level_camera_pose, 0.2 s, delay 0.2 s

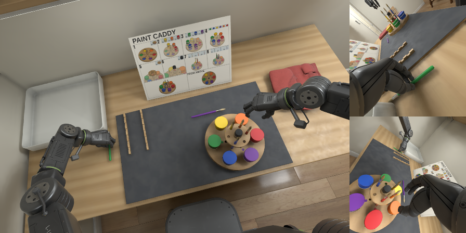R 218 681 288, -1 100 -1, -96 0 29, 38, tips 12 14 104, 20 65 105, 5 65 106, -8 34 55, -18 33 50. L -374 878 251, 0 100 1, -98 0 -21, 4, tips 12 -28 105, 20 -45 105, 5 -45 106, -8 -35 49, -18 -34 45. Base. Camera 894, -8 91 40, 100 9 0
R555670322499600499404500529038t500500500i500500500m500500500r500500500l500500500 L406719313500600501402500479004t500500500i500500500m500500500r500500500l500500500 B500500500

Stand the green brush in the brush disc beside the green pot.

R546665322493599491404496527037r500500499 L416708312503599510401504486000t501491497i500502499m500504498r500501501
